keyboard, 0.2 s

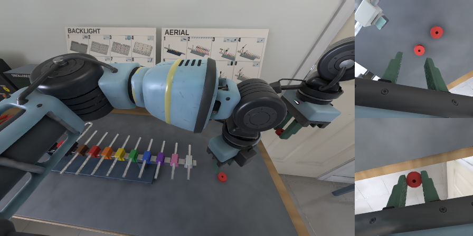R 324 275 247, 0 100 1, 11 -1 99, 26. L 130 326 164, 0 100 -1, 90 0 44, 41. Base. Camera 428, 0 67 75, 100 0 0

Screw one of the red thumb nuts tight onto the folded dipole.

R> x26 L> d15 f30 s2 e2
